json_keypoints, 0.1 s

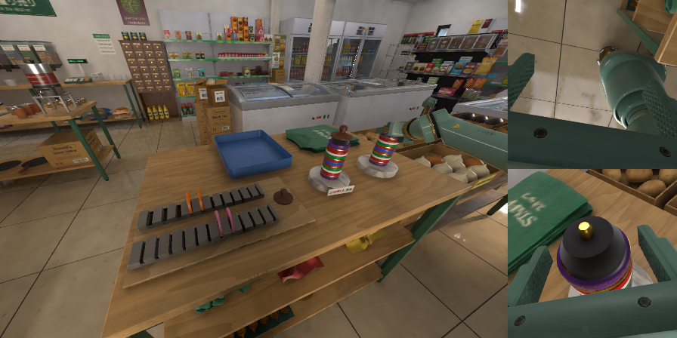R 632 -753 170, 75 -51 -42, -56 -83 0, 87. L 433 378 230, -1 0 -100, 0 -100 0, 110. Base. Head -20 34. Camera 220 -30 419, 78 -28 -56, -34 -94 0
{"right": {"points": [542.1, -691.9, 220.8, 662.1, -708.2, 169.7, 602.1, -797.2, 170.0]}, "left": {"points": [433.9, 378.5, 349.8, 433.0, 313.2, 229.9, 432.9, 443.2, 229.7]}, "base": [0.0, 0.0, 0.000], "head": [-0.343, 0.591]}

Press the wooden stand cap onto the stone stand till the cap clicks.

{"right": {"points": [541.2, -692.6, 222.3, 661.2, -708.9, 171.2, 601.2, -797.9, 171.4]}, "left": {"points": [433.9, 378.6, 349.8, 433.0, 313.3, 230.0, 432.9, 443.3, 229.7]}, "base": [-0.1, 0.0, 0.000]}
